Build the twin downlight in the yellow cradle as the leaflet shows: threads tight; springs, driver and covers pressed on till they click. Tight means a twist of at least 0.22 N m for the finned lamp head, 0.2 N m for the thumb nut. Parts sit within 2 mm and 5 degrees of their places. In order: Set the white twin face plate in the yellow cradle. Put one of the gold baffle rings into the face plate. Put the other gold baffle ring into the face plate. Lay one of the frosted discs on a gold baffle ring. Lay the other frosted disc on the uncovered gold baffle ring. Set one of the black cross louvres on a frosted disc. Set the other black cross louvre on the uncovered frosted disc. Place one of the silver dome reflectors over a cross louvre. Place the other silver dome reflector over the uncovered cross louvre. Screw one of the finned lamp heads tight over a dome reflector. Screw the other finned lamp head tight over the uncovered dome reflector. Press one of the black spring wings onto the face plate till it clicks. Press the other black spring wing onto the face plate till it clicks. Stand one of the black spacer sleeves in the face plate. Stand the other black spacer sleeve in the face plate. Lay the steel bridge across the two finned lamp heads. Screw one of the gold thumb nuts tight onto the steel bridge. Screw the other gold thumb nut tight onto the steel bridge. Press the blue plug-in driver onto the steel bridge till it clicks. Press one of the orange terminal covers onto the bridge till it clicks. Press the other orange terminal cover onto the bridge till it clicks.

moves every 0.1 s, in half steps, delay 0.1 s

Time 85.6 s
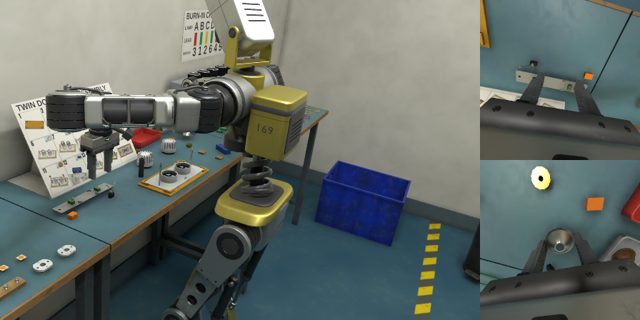C522 R460672715500600500401500483050e520601679 L413652549500600500457500410055e415581478

R497450411
R497482389
R497498379e522492502
R497502377e507494502
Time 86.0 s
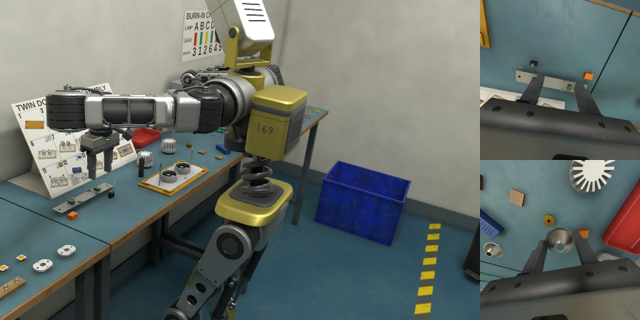C522 R460663694500600501401500483050e529596681 L413652549500600500457500410055e415581478

R495502377
R495502377
R497502377
R497502377
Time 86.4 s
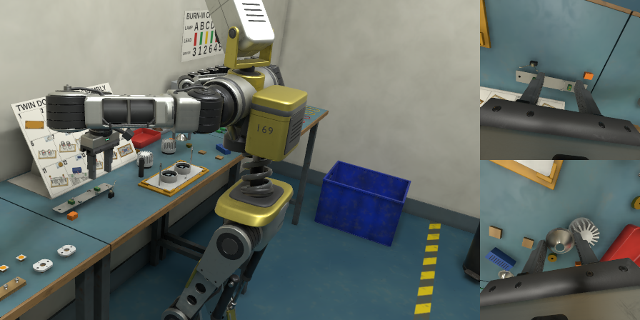C522 R459663668500600500401500483050e529596681 L413652549500600500457500410055e415581478

R497500379
R495500379
R495500379
R495500379
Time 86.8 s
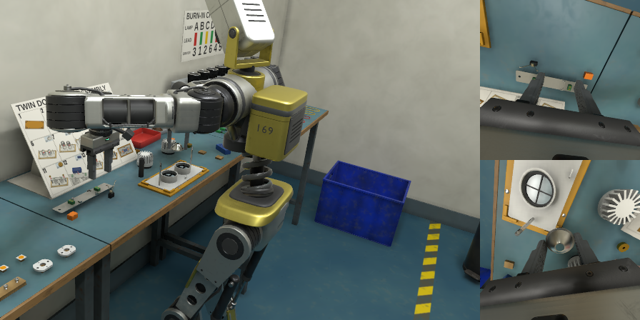C522 R458663641500600500401500483050e520601679 L413652549500600500457500410055e415581478

R495500379
R496502381
R497502394
R497502411
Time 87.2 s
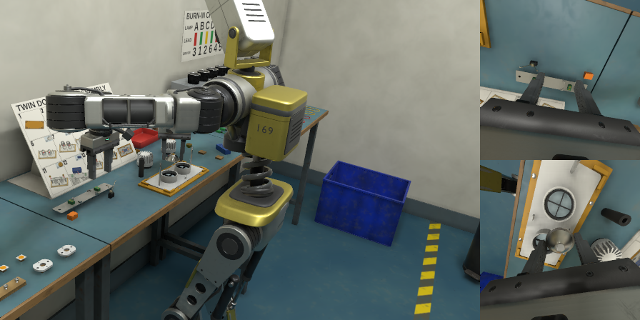C522 R457663615500600500401500483050e504609672 L413652549500600500457500410055e415581478

R499512442
R500524472
R498518490
hold
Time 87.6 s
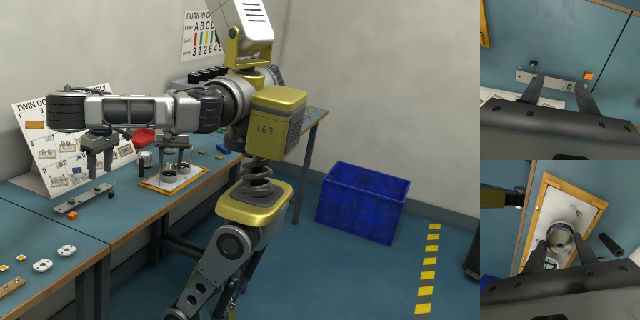C522 R457666604501600500401501483050e495614665 L413652549500600500457500410055e415581478

R500500500
hold
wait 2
R500510500501500502500
R501518502
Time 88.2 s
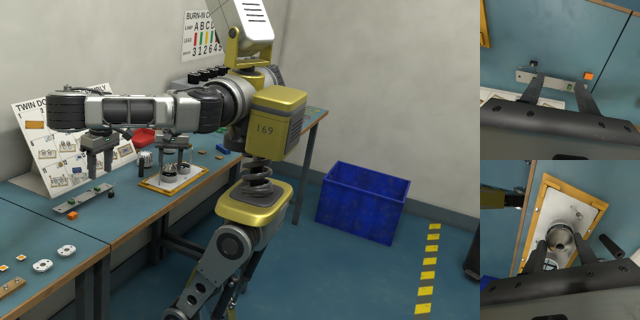C522 R457666604500600500401500483050e495615665 L413652549500600500457500410055e415581478

R501516502
R498510501
R498508501
R500506500
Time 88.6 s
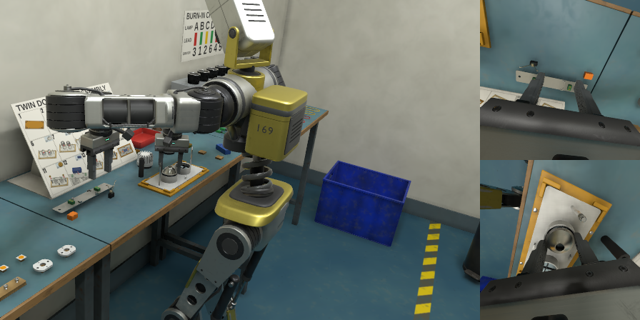C522 R457669604500600500401500483050e496616665 L413652549500600500457500410055e415581478

hold
hold
R500500500500500500514
R500500500500500500509
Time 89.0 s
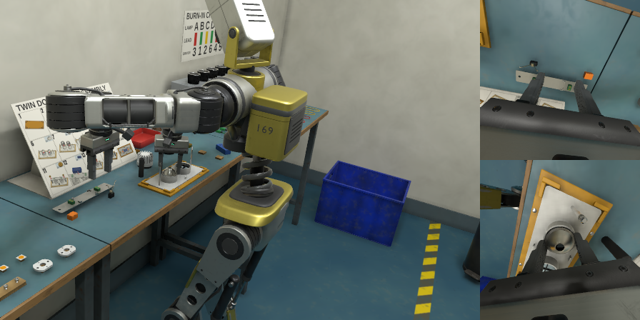C522 R457670604500600500401500483050e496616665 L413652549500600500457500410055e415581478

hold
hold
R500496500
R501472502
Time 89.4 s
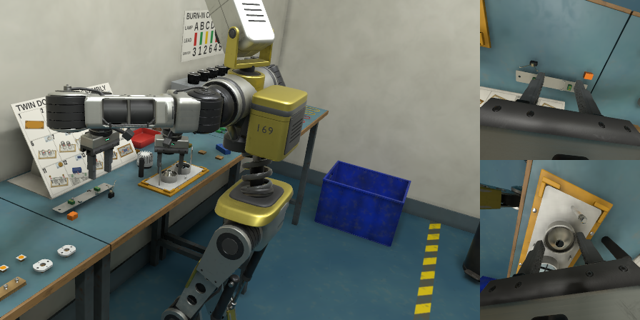C522 R457670604500600500401500483059e496616665 L413652549500600500457500410055e415581478

R505450513
R520454546
R538472580500500500503
R548490599
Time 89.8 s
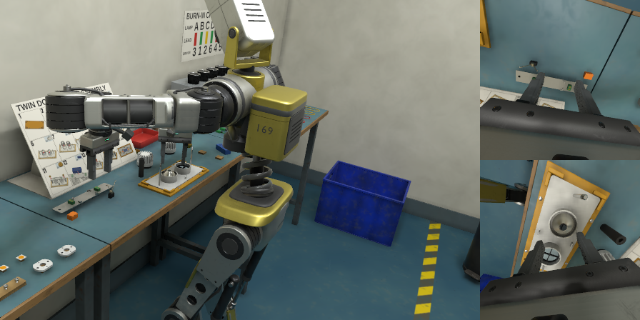C522 R460662611499600500401499483059e499612669 L412652549500600500457500410055e415581478

R551504607
R551508609
R551508609
R551508609
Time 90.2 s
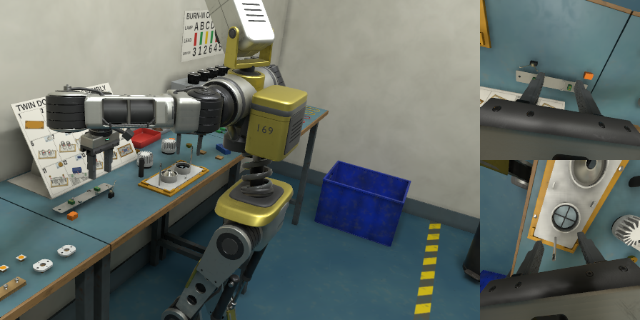C522 R471662634499600500401499483062e524602679 L413652549500600500457500410055e415581478

R550510609
R550510609
R551508609
R551508609
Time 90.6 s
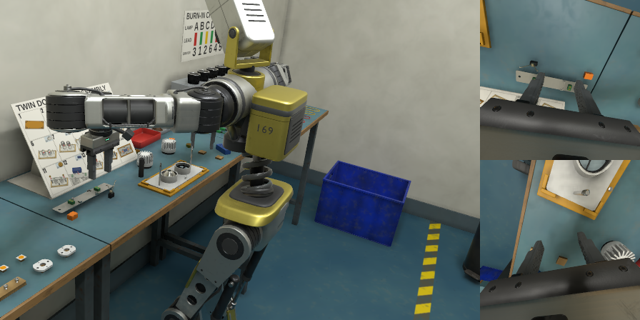C522 R482664658499600500401499483062e546590680 L413652549500600500457500410055e415581478

R551508607
R551508607
R550508609
R550508609
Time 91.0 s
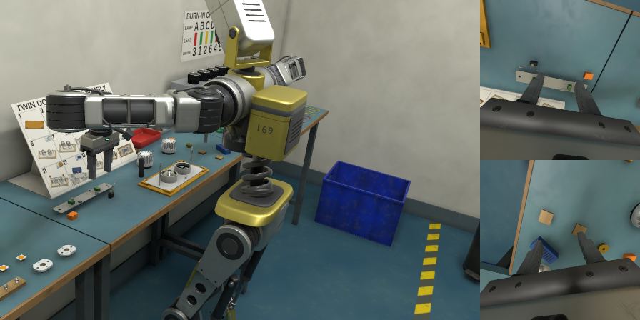C522 R493666682499600500401499483062e558582677 L413652549500600500457500410055e415581478

R551508607
R548508601
R545510592
R529518564
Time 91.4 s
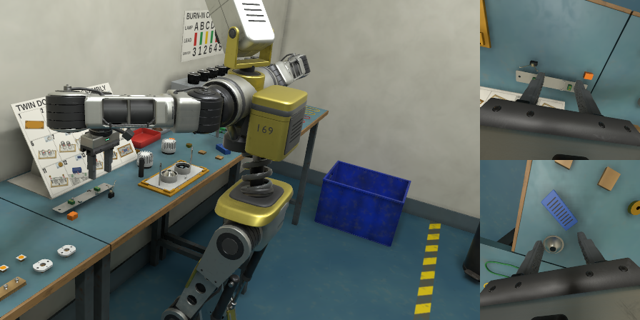C522 R504668705499600500401499483062e561579676 L413652549500600500457500410055e415581478

R516522535
R506516515
hold
hold
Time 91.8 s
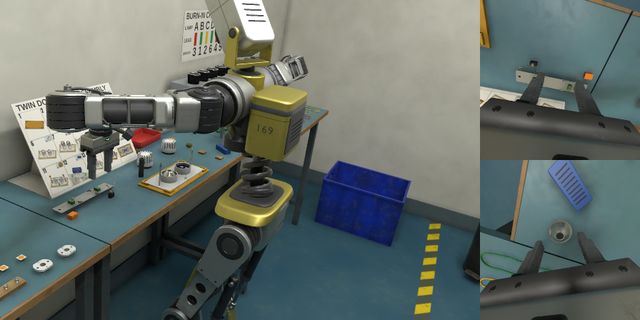C522 R507671712499600500401499483062e559581677 L413652549500600500457500410055e415581478

hold
R499506496
R500512494
R500520496499500498500
